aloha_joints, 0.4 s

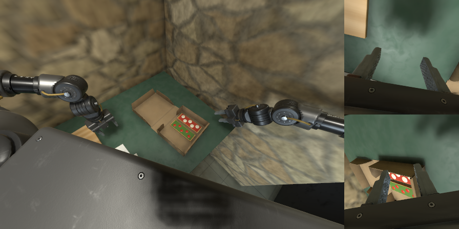R joints 79 43 -107 107 -28 -9 -12, 535 -137 114, 27 58 -77, -32 -69 -64, 44. L joints 98 78 -127 137 -68 -20 26, 281 434 106, 0 0 -100, 88 -48 0, 71. Torso joints 779. Base. Head 17 57. Camera 118 21 681, 52 16 -84, 29 -96 0
[1.710, 1.354, -2.213, 2.387, -1.184, -0.341, 0.460, 0.65, 1.383, 0.755, -1.867, 1.870, -0.490, -0.164, -0.201, 0.40, 0.779, 0.000, 0.000, 0.000, 0.298, 0.996]

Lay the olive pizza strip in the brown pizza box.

[1.591, 1.795, -2.040, 2.306, -1.231, -0.296, -0.049, 0.65, 1.380, 0.755, -1.868, 1.867, -0.487, -0.163, -0.205, 0.40, 0.780, 0.000, 0.000, 0.000, 0.296, 0.996]
